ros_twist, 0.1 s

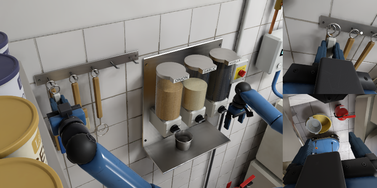R 683 -215 1011, 0 0 -100, 0 -100 0, 94. L 698 649 1465, 100 0 0, 0 -100 0, 21. Camera 14 743 1947, 71 -41 -58, -49 -87 0

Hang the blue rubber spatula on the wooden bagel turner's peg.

right_twist: {linear: {x: 0.000, y: 0.000, z: 0.000}, angular: {x: 0.00, y: 0.00, z: 0.00}}
right_gripper: {position: 0.094}
left_twist: {linear: {x: 0.003, y: 0.007, z: -0.001}, angular: {x: 0.00, y: 0.00, z: 0.00}}
left_gripper: {position: 0.000}
